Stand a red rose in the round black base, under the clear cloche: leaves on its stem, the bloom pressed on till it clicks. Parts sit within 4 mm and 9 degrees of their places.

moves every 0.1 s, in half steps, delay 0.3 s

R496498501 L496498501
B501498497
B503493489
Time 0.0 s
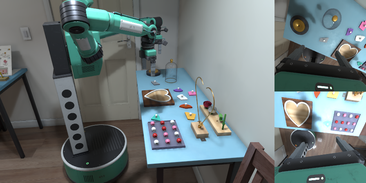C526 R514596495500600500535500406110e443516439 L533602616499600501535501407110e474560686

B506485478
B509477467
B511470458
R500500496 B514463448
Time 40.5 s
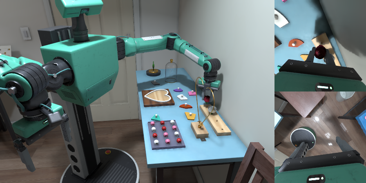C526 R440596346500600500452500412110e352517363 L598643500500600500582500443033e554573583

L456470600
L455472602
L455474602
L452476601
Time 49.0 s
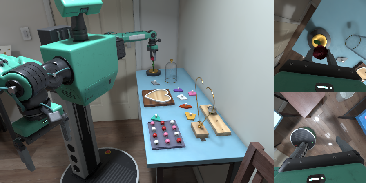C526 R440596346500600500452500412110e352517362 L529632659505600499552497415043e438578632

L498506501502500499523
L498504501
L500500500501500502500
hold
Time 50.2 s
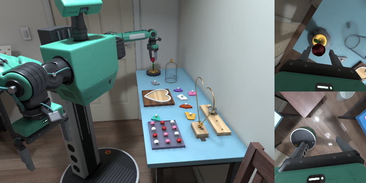C526 R440596346500600500452500412110e352516362 L529628659504600500552498415066e439577632

L559470422500500504500e558496511
L559474422
L561476422499500503500
L560482420499500503500
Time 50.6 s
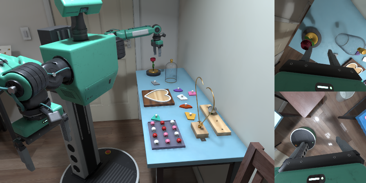C526 R440596346500600500452500412110e352516362 L539618646503600501553499415047e446574634

L557484423501500502500e573494505
L550490432e565500500
L539494448e551502499
L525498466
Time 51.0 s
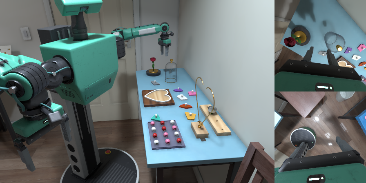C526 R440596346500600500452500412110e352516362 L552613630501600500553500415048e460571636

L515504479
L507506486
L503504492
L499502498
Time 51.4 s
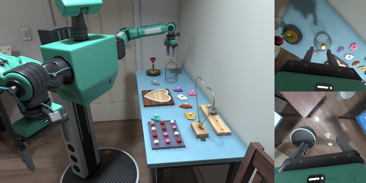C526 R441596346500600500452500412110e352516362 L561612618500600501553501415048e471571636

L498502501
hold
hold
hold
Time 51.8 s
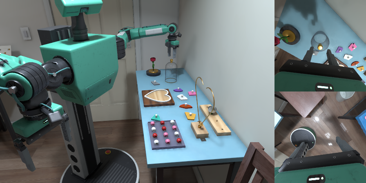C526 R440596346500600500452500412110e352516362 L563614617500600501553501415048e473571636

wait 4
L488498513500500500524
L475496529
L457492549500496500500
L446490565500494500500e441504502
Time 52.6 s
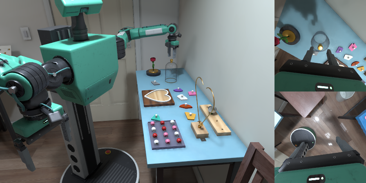C526 R440596346500600500452500412110e352516362 L563614617500600501553501415048e473571636

L438492577500492500500e435508498
L434494583500492500500e434506496
L432496583500490500500e433500495
L434500583500490500500e443500493
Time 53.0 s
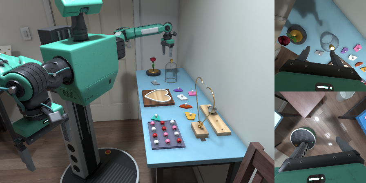C526 R440596346500600500452500412110e352516362 L554613628500600501555500417072e464571636

L434508583500490500500e447504491
L436516577501490502500e449506490
L448526564501492502500e462510492
L461532548500496500500e469510493
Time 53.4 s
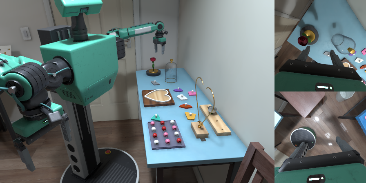C526 R440596346500600500452500412110e352517362 L540613646500600500561500421072e450572635

L477530529502496499500e481508495
L488524513
L497516503
L498512501
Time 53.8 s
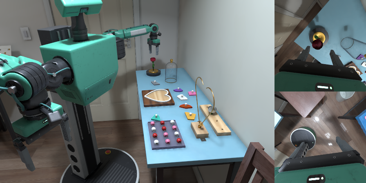C526 R440596346500600500452500412110e352517362 L529619659500600500565500424072e441574633

L500504500
L500502500
hold
hold
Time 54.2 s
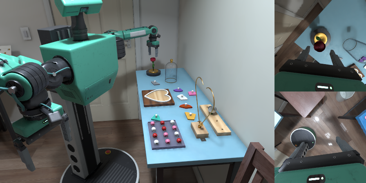C526 R440596346500600500452500412110e352516362 L529622659500600501565501424072e440575633

hold
hold
hold
hold
L499500498
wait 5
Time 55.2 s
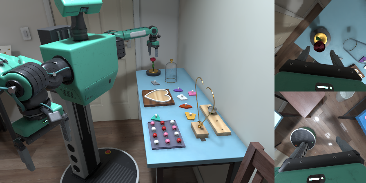C526 R440596346500600500452500412110e352516362 L529623659500600501565501424072e440575633

hold
L500510500
L499524498
L499536498
L500538500
L500530500
L499520498
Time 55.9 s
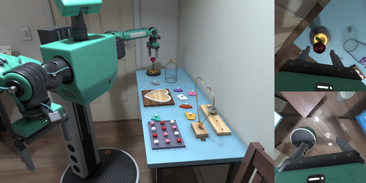C526 R440596346500600500452500412110e352516362 L529627659500600501565501424072e440576633

L499514498
L500508500
hold
hold
